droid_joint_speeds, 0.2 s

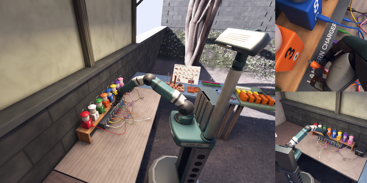R joints 29 59 72 28 91, 693 -312 903, 56 38 -74, -20 -80 -56, 1, tips 20 35 106, 18 57 108, 7 45 63. Torso joints 688. Base. Camera 374 784 1752, 4 -86 -51, -100 -6 2

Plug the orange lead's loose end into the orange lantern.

[0.00, 0.12, -0.25, 0.15, -0.18, 1.00, 0.000, 0.000, 0.000, 0.000, 0.000, 0.000, 0.000, 0.000, 0.000, 0.000, 0.000, 0.000, 0.00]
